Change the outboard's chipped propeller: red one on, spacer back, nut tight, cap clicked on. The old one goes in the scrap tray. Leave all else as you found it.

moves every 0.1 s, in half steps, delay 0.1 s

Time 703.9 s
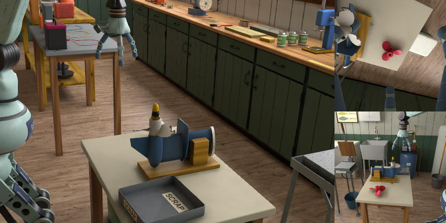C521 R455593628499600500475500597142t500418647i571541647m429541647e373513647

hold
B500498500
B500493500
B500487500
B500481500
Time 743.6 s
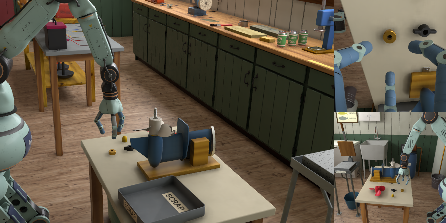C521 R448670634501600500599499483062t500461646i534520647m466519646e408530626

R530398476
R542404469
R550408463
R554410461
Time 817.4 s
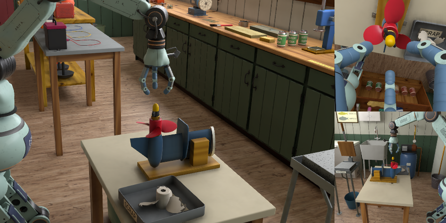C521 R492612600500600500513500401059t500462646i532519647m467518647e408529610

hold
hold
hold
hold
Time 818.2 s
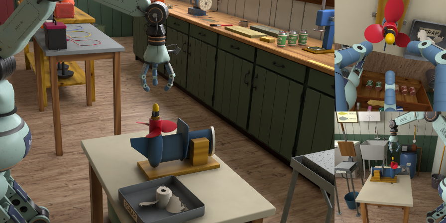C521 R492611600500600500513500401060t500462646i533519647m467519647e408529610

hold
hold
hold
hold
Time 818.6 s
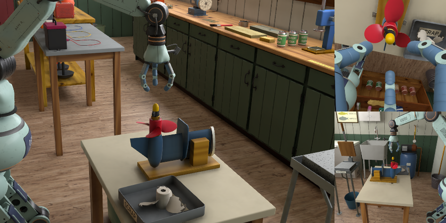C521 R492611600500600500513500401060t500462646i533519647m467519647e408529610

done
